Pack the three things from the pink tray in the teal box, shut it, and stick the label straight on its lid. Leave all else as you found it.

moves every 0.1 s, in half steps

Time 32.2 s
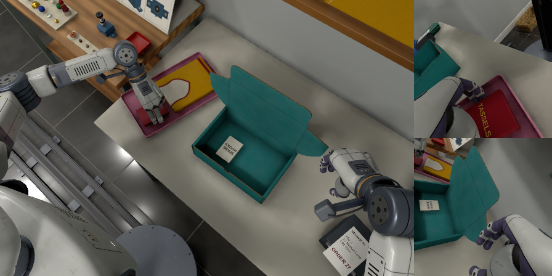C566 R557664295500600500490500600035t515522624i524571626m506571625r490540566l479539560e547650199 L440731376499600500446500584064t515494624i524415625m507415625r490459557l478459552e357677366

L523420481502492499500
L545420463502482499500r500498499l500500499
L568434444502472496500e514486510
L583454431504466495500e525494507
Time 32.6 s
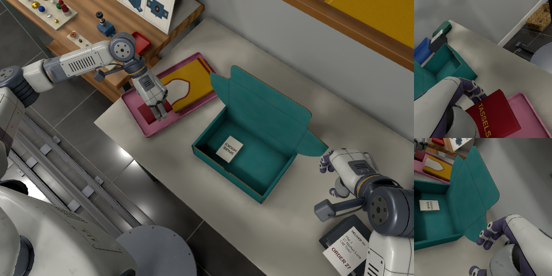C566 R557664295500600500490500600035t515522624i524571626m506571625r490540566l479539560e547650199 L447716370500600501438499578064t515494624i524415625m507415625r490457556l478458551e358674368

L590462423504462495500e533500506
L591468425504464495500e545504505
L594470425504466495500
L596474428502472496500
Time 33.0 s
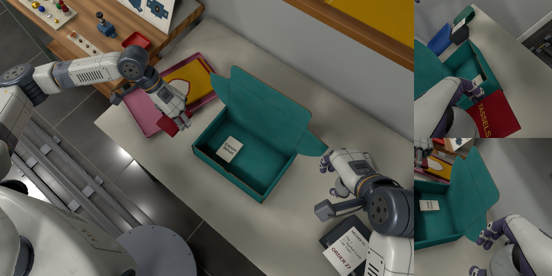C566 R557664295500600500490500600035t515522624i524571626m506571625r490540566l479539560e547650199 L465709356503600505421499561064t515494624i524415625m507415625r490457556l478458551e367674369

L599480429502478496500
L602486437500486497500
L605494440502496499500
L610500444500504500500
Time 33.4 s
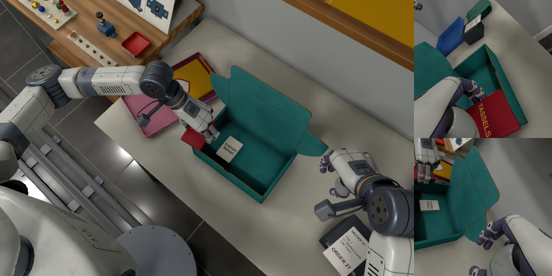C566 R557664295500600500490500600035t515522624i524571626m506571625r490540566l479539560e547650199 L485707343503600506415500553064t515494624i524415625m507415625r490457556l478458551e386675368

L611504445500508500500
L610506448500510500500
L612506450502512499500e611486460
L609512449502512499500e605486451
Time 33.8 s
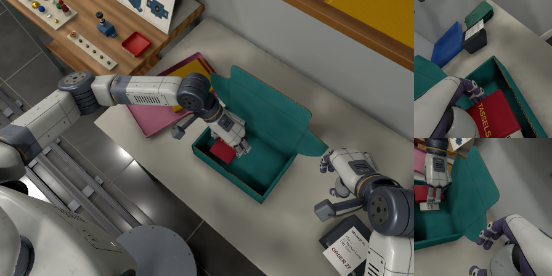C566 R557664295500600500490500600035t515522624i524571626m506571625r490540566l479539560e547650199 L507708333503600506419499558064t515494624i524415625m507415625r490457556l478458551e408674361

L605522451499512498500e601490442
L584548459499510498500e580504443
L554582476e546506462
L523602491502502499500e517506483
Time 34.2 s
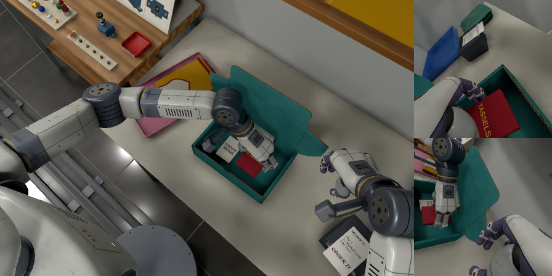C566 R557664295500600500490500600035t515522624i524571626m506571625r490540566l479539560e547650199 L524716325503600505423500563064t515494624i524415625m507415625r490457556l478458551e424673351

L506598501e507500495
L498576501e502502499
L498552501e499508496
L500530500e499510496
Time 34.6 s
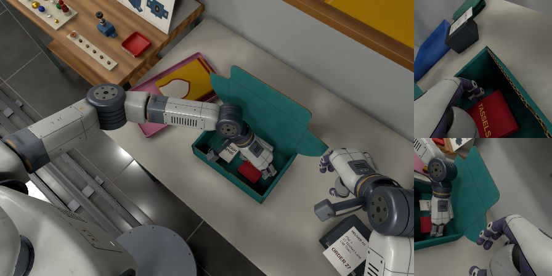C566 R557664295500600500490500600035t515522624i524571626m506571625r490540566l479539560e547650199 L524732325504600506423499563064t515494624i524415625m507415625r490457556l478458551e425674350

L498514501
hold
hold
hold
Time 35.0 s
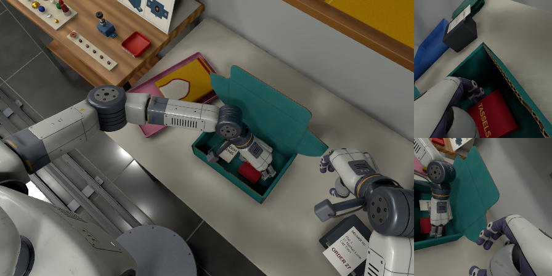C566 R557664295500600500490500600035t515522624i524571626m506571625r490540566l479539560e547651199 L524734325504600505423500563064t515494624i524415625m507415625r490457556l478458551e425675349

Lt501489500i499507500m500505500
L500500500t500496500i500502500m500502500
Lt500501500i500499500m500499500
Lt500503500i500497500m500497500
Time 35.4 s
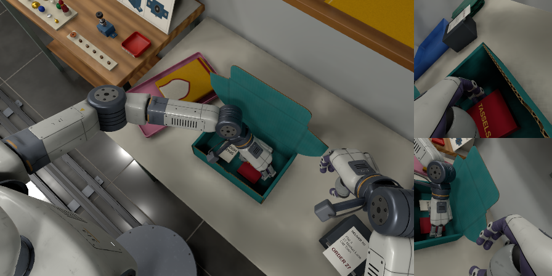C566 R557664295500600500490500600035t515522624i524571626m506571625r490540566l479539560e547651199 L524734325504600505423500563067t515496624i524414625m507413625r490457556l478458551e425675349

Lt500504500i500495500m500495500
Lt500507500i500491500m500492500r500502504l501502504
Lt500503500i500493500m500494500r500501503l500501503
Li500497500r500502506l501502506
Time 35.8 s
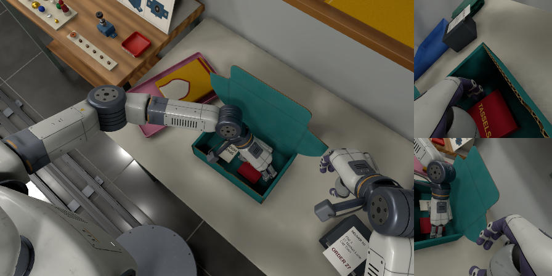C566 R557664295500600500490500600035t515522624i524571626m506571625r490540566l479539560e547651199 L524734325504600506423500563081t515502624i524405625m507406626r490458559l478460554e425675349

L500496500r500501504l500501503
L499480498r500500504l500500503
L499460498r500500502l500500502
L498436497r500500502
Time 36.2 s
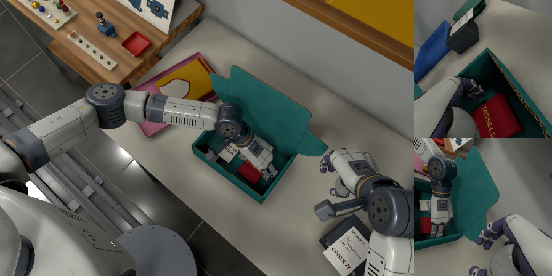C566 R557664295500600500490500600035t515522624i524571626m506571625r490540566l479539560e547651199 L524729324504600506423500563080t515501624i524406625m507405626r490459564l478461558e425673350

L498420497r500500502l501500502
L497412495r500500502
L497414495r500501501e503452518
L497426495r500501501
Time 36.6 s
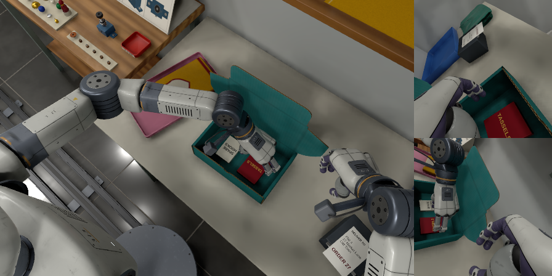C566 R557664295500600500490500600035t515522624i524571626m506571625r490540566l479539560e547650199 L523712323504600506423500563080t515501624i524406625m507405626r490459566l479460559e425666354

L498440497
L499466498
L500486500
hold
hold
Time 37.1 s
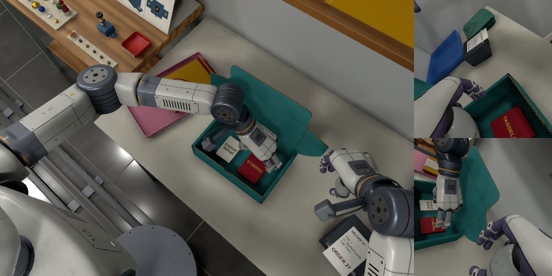C566 R557664295500600500490500600035t515522624i524571626m506571625r490540566l479539560e547650199 L523706323504600506423500563080t515501624i524406625m507405626r490460566l479460559e425661355

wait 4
R478508511497494500500t500504501i500493500m500495500 L479502515500504500500t500488500i500512500m500511500
R452518522495488496500 L457500533500508500500m500512500
R422528536491482494500t500505500i500494499m500495500 L432500553500510500500t500488500i500511500m500512500
R407532545488480494500t500506500m500496500 L418500564498512501500t500497500i500501500m500502500
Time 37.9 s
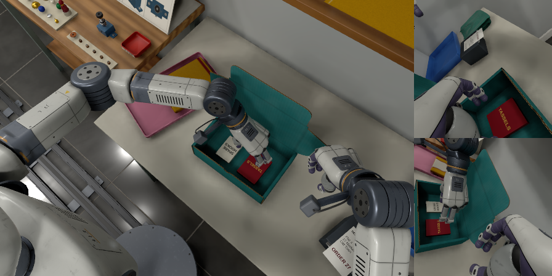C566 R549667298502600497484503599025t515525625i524564626m506566625r490540566l479539560e548652203 L516706328504600506425499567057t515489624i524418626m507417626r490460566l479460559e418663360

R399536548488478494500t500508498i499496499m500497499r500500499 L410502570498514501500t500484498i499508499m499508498r500500498l500500498e417502545
R397538549488476494500t500503500i500500501m500498500r499500500 L411502571500516503500t500497500i500504500m500504500r499500500l500501500
R398538546488476494500t500508498i500496500m500496499r500500499l500501499e508524580 L411502571501514502500t500496500i500503500m500504500r499500500
R398538546488476494500t500498500i500501500m500501500r500500501l500501500e504522588 L411502568501514502500t500504501m500500501r500500501l500500501
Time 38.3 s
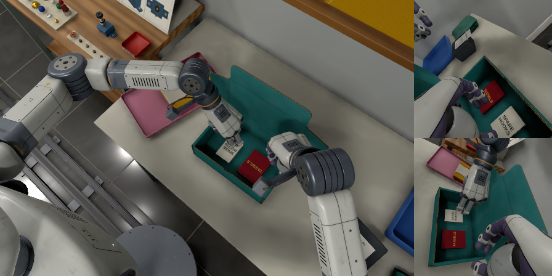C566 R530674307507599490469512594015t515532624i524562626m506563625r490540566l479539559e550658218 L499706342504600505432499573044t515482624i524422625m506422625r490460566l479461559e402663368

R398538546491478494500t500498501m500501501 L410506570501514502500
R397538549491478494500m500501501l500500501 L409512568501514502500
R399538548494484495500 L410518567503512500500
R402540548497490495500r500500499 L412522566504510502500
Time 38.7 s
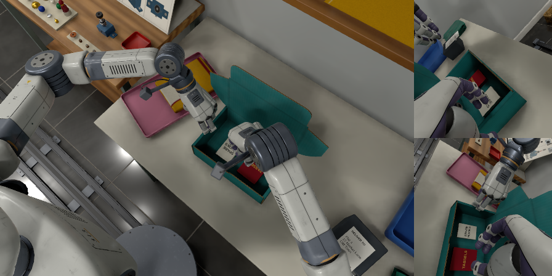C566 R510682316514598485457519588018t515530625i523563625m506563626r490540567l478539560e548663236 L481708355505600506439498579046t515484625i524422625m506422626r490460566l478461560e386665371

R403542547503500498500 L412526563506510501500e424500508
R405544549509506499500 L411528561506510501500e425498505
R405546549514516500500 L411532561507510500500e427500501
R407546549519522499500 L412532563507510500500e429500497
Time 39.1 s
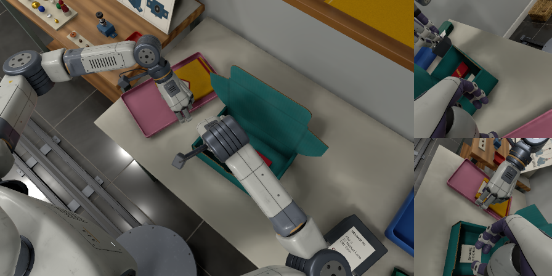C566 R492690326515598489460517590018t515530625i523563625m506563626r490540566l478539560e543669251 L464714367505599510444495583046t515484625i524422625m506422626r490460566l478461560e371665372

R408548551522526499500 L411532564506510501500
R410548550522528499500 L414532562506508501500
R409548548522530499500 L427528552506508501500
R407548549523530501500 L440522540506506501500
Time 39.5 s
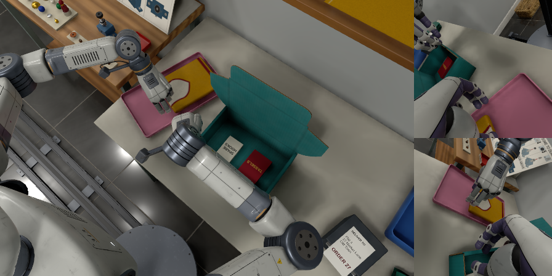C566 R474700336514599499478504597018t515530625i523563625m506563626r490540566l478539560e534679264 L447720379506599513449491586046t515484625i524422625m506422626r490460566l478461560e359665371

R408548551523528501500 L465512523503504500500
R410548550523528501500
R410548550523530498500e413546557 L500500503
R408548551523530498500e406542555
